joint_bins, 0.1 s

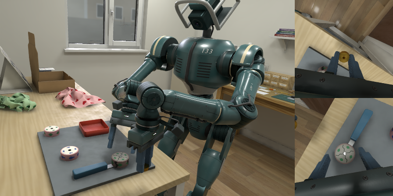R joints 50 10 -54 91 -148 87 31, 545 9 875, 44 20 -88, 43 -90 1, 74. L joints 68 16 -52 61 -125 104 130, 590 151 900, 1 0 -100, 99 12 1, 24. Torso joints 373. Base. Camera 1001 489 1272, -73 -61 -31, -66 75 8

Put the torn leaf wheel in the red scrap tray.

128 128 128 128 128 128 128 172 128 128 128 128 128 128 128 0 128 128 128 128
